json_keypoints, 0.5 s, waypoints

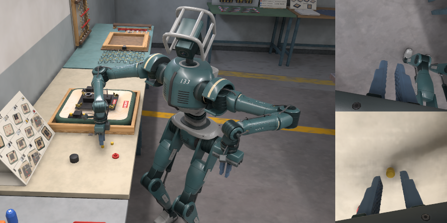R 420 -226 42, -1 -1 -100, -71 -70 1, 30. L 295 453 186, -1 -1 -100, 11 -99 1, 14. Base. Camera 1181 964 1030, -63 -60 -50, -71 71 4
{"right": {"points": [421.1, -225.8, 162.4, 437.9, -208.9, 42.2, 402.3, -244.0, 42.7]}, "left": {"points": [296.5, 454.3, 306.5, 297.3, 435.9, 186.7, 293.5, 469.8, 186.3]}, "base": [0.0, 0.0, 0.000]}

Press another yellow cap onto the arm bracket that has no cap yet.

{"right": {"points": [420.5, -225.4, 150.4, 439.1, -207.3, 30.6, 403.9, -242.8, 30.3]}, "left": {"points": [296.5, 453.3, 306.4, 297.4, 434.9, 186.6, 293.6, 468.9, 186.2]}, "base": [0.4, 0.6, 0.000]}
